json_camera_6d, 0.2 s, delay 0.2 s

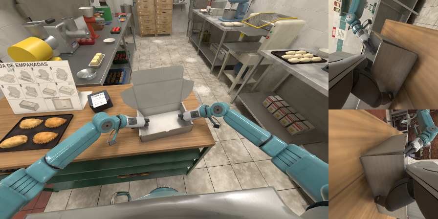R 124 41 672, -17 5 99, -97 17 -17, 4, tips 16 37 124, 21 56 124, 5 56 125. L -127 87 624, 5 23 97, -98 22 0, 22, tips 14 -26 124, 21 -64 124, 4 -62 125. Base. Camera 558, 0 -65 -76
{"right": {"position": [0.124, 0.041, 0.672], "rotation": [0.178, 0.984, -0.015, -0.970, 0.173, -0.172], "gripper": 0.004, "thumb": [0.016, 0.037, 0.124], "index": [0.021, 0.056, 0.124], "middle": [0.005, 0.056, 0.125]}, "left": {"position": [-0.127, 0.087, 0.624], "rotation": [0.214, 0.948, -0.235, -0.976, 0.220, 0.000], "gripper": 0.022, "thumb": [0.014, -0.026, 0.124], "index": [0.021, -0.064, 0.124], "middle": [0.004, -0.062, 0.125]}, "base": [0.000, 0.000, 0.000]}

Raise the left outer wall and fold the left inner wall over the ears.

{"right": {"position": [0.124, 0.046, 0.678], "rotation": [0.180, 0.984, 0.008, -0.969, 0.179, -0.169], "gripper": 0.000, "thumb": [0.019, 0.065, 0.111], "index": [0.020, 0.041, 0.117], "middle": [0.004, 0.048, 0.121]}, "left": {"position": [-0.137, 0.088, 0.631], "rotation": [0.218, 0.942, -0.257, -0.968, 0.243, 0.069], "gripper": 0.006, "thumb": [0.015, -0.043, 0.120], "index": [0.021, -0.055, 0.122], "middle": [0.004, -0.051, 0.121]}, "base": [0.000, 0.000, 0.000]}
